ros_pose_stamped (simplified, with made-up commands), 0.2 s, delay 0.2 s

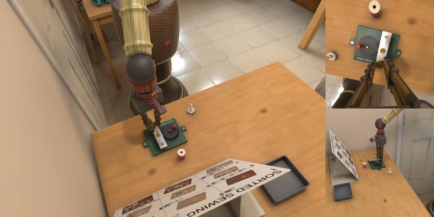R 622 -409 59, 0 1 -100, 0 -100 -1, 25. Camera 1016 -603 714, -52 32 -79, 62 78 -9
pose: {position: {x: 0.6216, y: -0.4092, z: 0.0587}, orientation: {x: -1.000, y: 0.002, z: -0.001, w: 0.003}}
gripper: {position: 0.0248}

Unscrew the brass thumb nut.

pose: {position: {x: 0.6210, y: -0.4089, z: 0.0576}, orientation: {x: -1.000, y: -0.020, z: 0.000, w: 0.004}}
gripper: {position: 0.0135}
